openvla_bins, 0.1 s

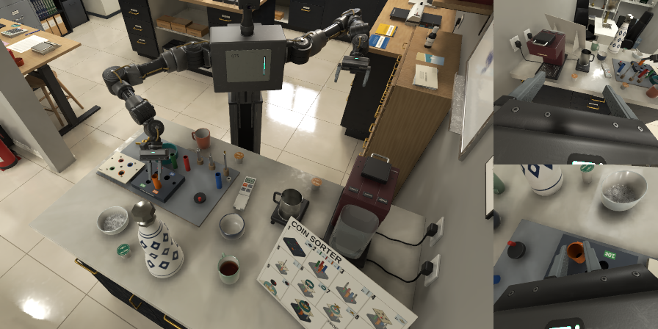R -392 55 1278, 1 100 5, -100 1 -2, 28. L 455 -367 1313, -34 89 -31, -91 -24 32, 110. Base. Camera 1090, 0 -67 -74

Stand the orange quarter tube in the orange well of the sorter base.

128 128 128 128 128 128 99 128 128 128 128 128 128 255 128 128 128
